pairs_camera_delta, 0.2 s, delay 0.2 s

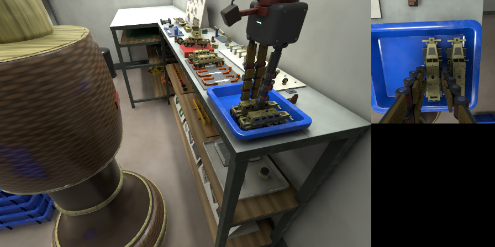R 158 -62 409, 4 78 63, 23 60 -76, 29. Base. Camera 1052, -4 -78 -62

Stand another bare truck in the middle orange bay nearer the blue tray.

position x=+0 y=+7 z=+5 rotation rx=+0.0 ry=+0.1 rz=-0.1 | base forward=+0 left=+0 turn_left=+0.0
